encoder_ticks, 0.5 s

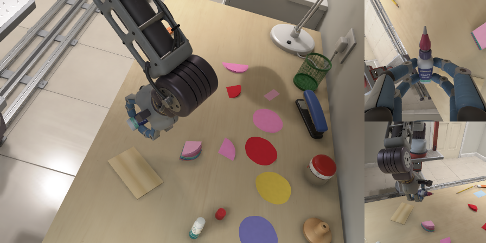R joints 20 50 74 14 82 7, 871 -144 100, -32 38 -87, 76 -45 -47, 25, tips 18 -20 146, 18 21 147, -18 20 147, -18 -19 146. Torso joints 319. Camera 967 -624 678, -1 65 -76, 96 23 18
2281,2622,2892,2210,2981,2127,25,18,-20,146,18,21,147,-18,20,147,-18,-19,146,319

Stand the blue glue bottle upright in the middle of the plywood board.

2428,2669,2891,2473,3018,1853,10,18,-10,143,18,6,142,-18,7,142,-18,-7,142,319
